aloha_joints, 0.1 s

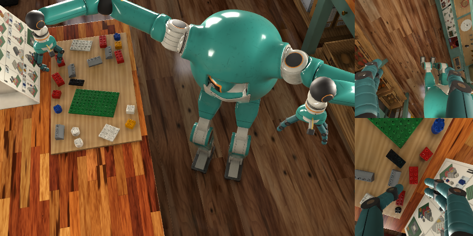R joints -43 82 81 74 93 -103 6, 242 -728 927, 2 -1 -100, 81 -58 2, 44, tips 0 -31 146, 12 30 147, -12 30 147. L joints 105 95 -33 121 -58 115 -27, 371 296 1033, 1 0 -100, 0 -100 0, 126, tips 0 75 145, 12 -74 147, -12 -74 147. Torso joints 348. Base. Camera 1152 112 2158, -53 -17 -83, -29 96 -1
[1.834, 1.651, -0.570, 2.106, -1.015, 2.012, -0.472, 1.00, 0.000, 0.075, 0.145, 0.012, -0.074, 0.147, -0.012, -0.074, 0.147, -0.744, 1.439, 1.420, 1.297, 1.630, -1.790, 0.105, 0.35, 0.000, -0.031, 0.146, 0.012, 0.030, 0.147, -0.012, 0.030, 0.147, 0.348, 0.000, 0.000, 0.000]

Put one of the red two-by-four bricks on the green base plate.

[1.834, 1.652, -0.571, 2.106, -1.016, 2.011, -0.473, 1.00, 0.000, 0.075, 0.145, 0.012, -0.074, 0.147, -0.012, -0.074, 0.147, -0.729, 1.422, 1.372, 1.302, 1.624, -1.742, 0.152, 0.35, 0.000, -0.031, 0.146, 0.012, 0.030, 0.147, -0.012, 0.030, 0.147, 0.348, 0.000, 0.000, 0.000]
